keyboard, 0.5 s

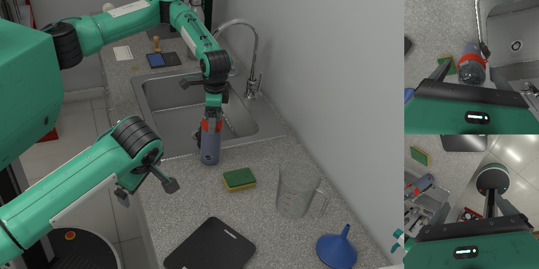R -112 695 619, -5 93 36, -52 28 -81, 110. L 63 818 999, 0 100 1, 4 -1 100, 100. Camera 1911, 2 66 75, 100 -4 0

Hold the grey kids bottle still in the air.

R> a1 L> f2
